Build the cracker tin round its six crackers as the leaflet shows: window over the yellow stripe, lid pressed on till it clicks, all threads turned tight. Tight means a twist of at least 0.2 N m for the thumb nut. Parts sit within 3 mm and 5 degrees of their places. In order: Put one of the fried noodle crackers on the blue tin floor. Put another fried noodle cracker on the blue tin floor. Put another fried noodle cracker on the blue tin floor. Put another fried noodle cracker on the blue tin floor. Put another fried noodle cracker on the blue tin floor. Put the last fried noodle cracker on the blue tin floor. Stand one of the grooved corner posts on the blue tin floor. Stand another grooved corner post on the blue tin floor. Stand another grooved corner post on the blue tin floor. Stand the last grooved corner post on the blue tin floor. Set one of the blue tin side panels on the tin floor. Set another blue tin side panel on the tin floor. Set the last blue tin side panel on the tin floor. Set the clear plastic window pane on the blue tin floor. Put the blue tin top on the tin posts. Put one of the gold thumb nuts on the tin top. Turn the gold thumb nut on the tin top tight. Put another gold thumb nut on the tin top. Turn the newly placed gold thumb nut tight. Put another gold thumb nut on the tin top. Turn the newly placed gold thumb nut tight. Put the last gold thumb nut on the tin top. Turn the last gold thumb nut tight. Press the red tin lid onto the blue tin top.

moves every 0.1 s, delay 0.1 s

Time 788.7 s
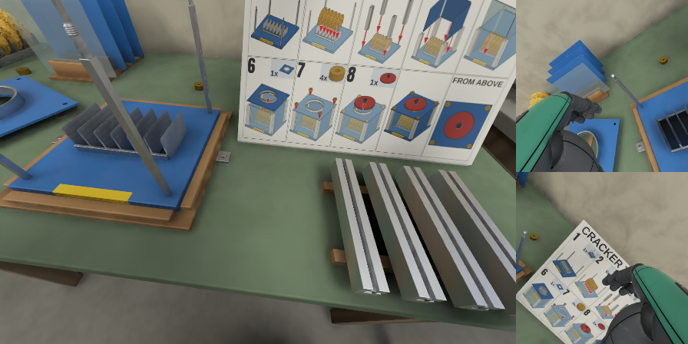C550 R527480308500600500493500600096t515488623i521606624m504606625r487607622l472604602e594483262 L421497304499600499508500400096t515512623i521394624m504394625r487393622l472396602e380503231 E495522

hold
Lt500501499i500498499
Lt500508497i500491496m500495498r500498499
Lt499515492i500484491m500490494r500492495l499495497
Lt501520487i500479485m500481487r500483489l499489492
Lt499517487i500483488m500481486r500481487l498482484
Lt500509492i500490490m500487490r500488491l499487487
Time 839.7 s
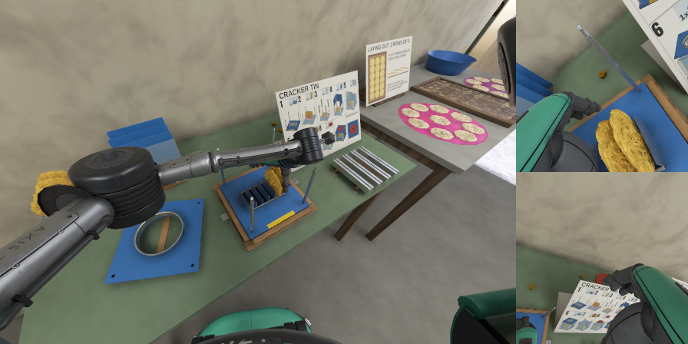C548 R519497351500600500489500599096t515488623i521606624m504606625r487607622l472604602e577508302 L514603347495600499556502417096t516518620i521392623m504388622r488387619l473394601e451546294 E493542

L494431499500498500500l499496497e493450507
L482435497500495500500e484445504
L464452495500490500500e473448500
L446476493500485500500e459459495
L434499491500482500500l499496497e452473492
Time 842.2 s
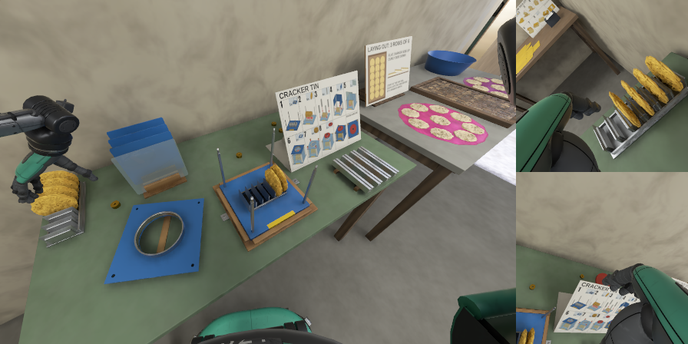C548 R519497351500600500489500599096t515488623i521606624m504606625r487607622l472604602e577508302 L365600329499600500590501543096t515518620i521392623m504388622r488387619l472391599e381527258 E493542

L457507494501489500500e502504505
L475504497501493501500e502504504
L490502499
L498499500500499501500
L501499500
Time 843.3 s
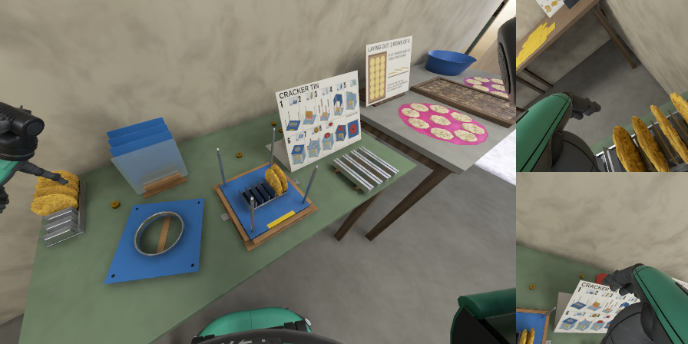C548 R519497351500600500489500599096t515488623i521606624m504606625r487607622l472604602e577508302 L350599327499600500584501555096t515518620i521392623m504388622r488387619l472390599e381527258 E493542

L545473505500512500500
L559481507500516500500l499497498e499490497
L565487509500518500500e502490502
L568491509499518500500e505491507
L568493509499519500500l501500500e508493513
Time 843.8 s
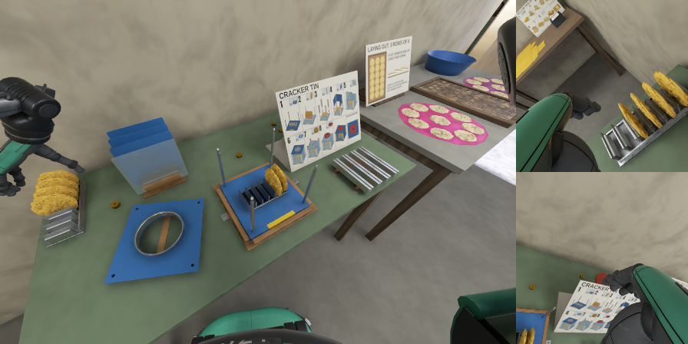C548 R519497351500600500489500599096t515488623i521606624m504606625r487607622l472604602e577508302 L375588330498600501594502534096t515518620i521392623m504388622r488387619l471389598e381522257 E493542

L568493509499519499500l500501501e510493516
L568492509500519499500e514493521
L568492509500518499500e515493521
L568491509500518499500e519491524
L568492508499518500500
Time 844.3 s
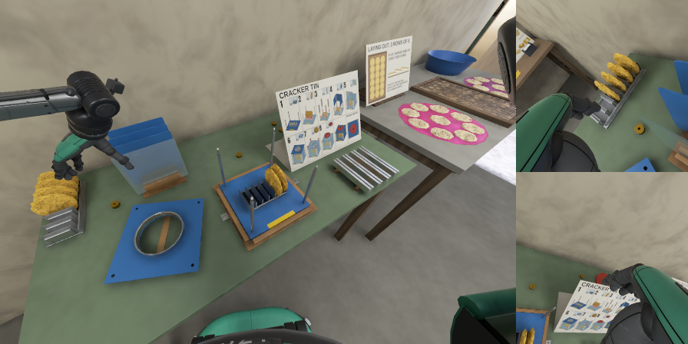C548 R519497351500600500489500599096t515488623i521606624m504606625r487607622l472604602e577508302 L409585334499600501600501502096t515518620i521392623m504388622r488387619l471390598e388518267 E493542

L568492508500519500500
L568493509500519499500
L567492509500519499500e533492528
L567492509500518500500e537491527
L567491508500518500500e537492524
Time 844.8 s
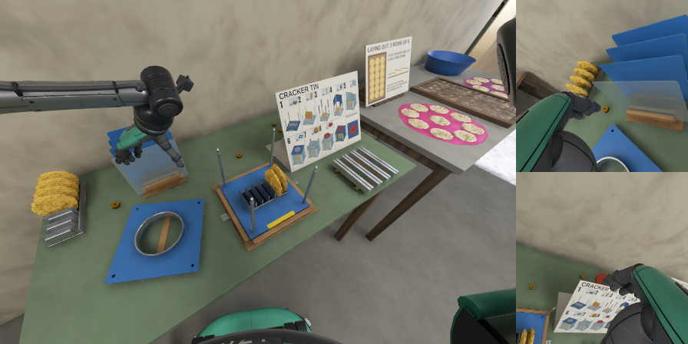C548 R519497351500600500489500599096t515488623i521606624m504606625r487607622l472604602e577508302 L447580338498600501594502467096t515518620i521392623m504388622r488387619l471390598e404515281 E493542

L568492508500519499500e540496523
L568492508500519499500e541495520
L568492508500519499500
L567491509500518499500
L567492509500518499500
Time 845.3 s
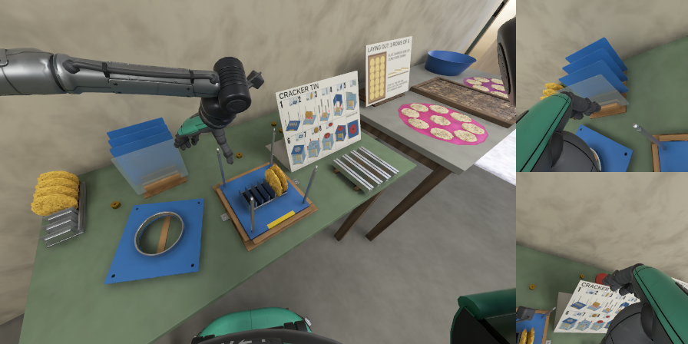C548 R519497351500600500489500599096t515488623i521606624m504606625r487607622l472604602e577508302 L478577342499600500581501441096t515518620i521392623m504388622r488387619l471390598e425513291 E493542

L567493509501518500500e547500510
L566500508501518500500e548501507
L562509508501518499500e543512506
L545529506500513499500e529534507
L525545504500508499500e516549507
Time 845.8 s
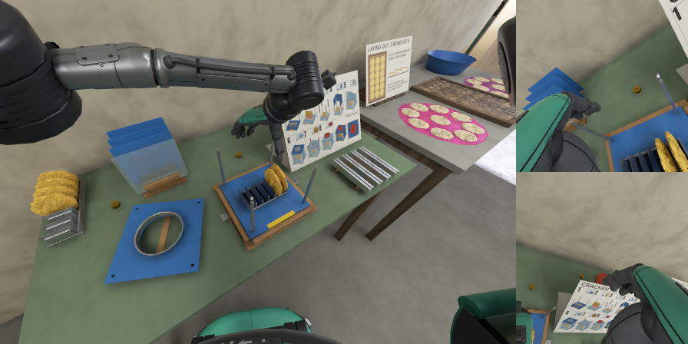C548 R519497351500600500489500599096t515488623i521606624m504606625r487607622l472604602e576508302 L512580346499600500558501419096t515518620i521392623m504388622r488387619l471390598e447519295 E493542

L509547502e505548504
L501534502i500497498e500535501
L498517501i500497498e498519500
Li500497498
Li500496497
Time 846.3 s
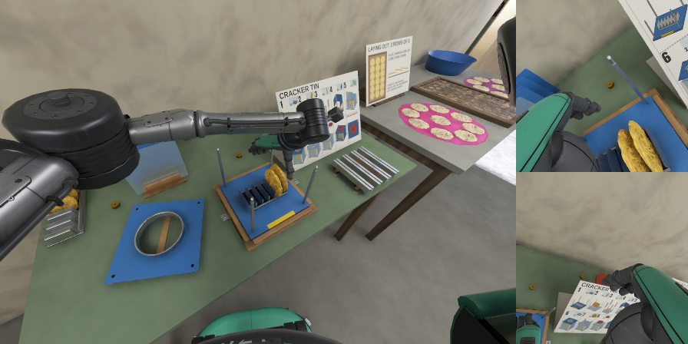C548 R519497351500600500489500599096t515488623i521606624m504606625r487607622l472604602e577508302 L515594346500600500555500417096t515518620i521392623m504388622r488387619l471390598e448534296 E493542

L500500500
hold
L500506500
L499516499501501500500e499516499
L499525499e499528498
